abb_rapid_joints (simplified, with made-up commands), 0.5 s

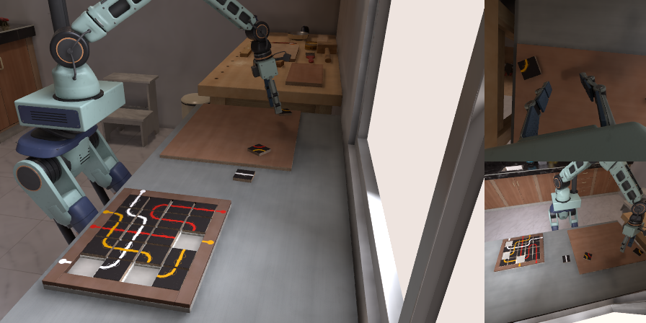R joints -31 50 3 76 -9 38 17, 611 347 84, 26 9 -96, 36 -93 1, 70. Torso joints 356. Base. Camera 761 -1087 573, -17 88 -45, 98 19 2
MoveAbsJ [-30.6,50.5,2.6,76.0,-8.6,38.2,16.7], v10, fine, tool0;
g_MoveTo 70.2;
Set_torso [355.7];
Set_base [0.0,0.0,0.0];

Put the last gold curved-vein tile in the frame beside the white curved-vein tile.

MoveAbsJ [-37.0,63.0,2.7,54.7,-9.6,43.7,18.6], v300, fine, tool0;
Set_base [-0.1,-0.1,0.0];
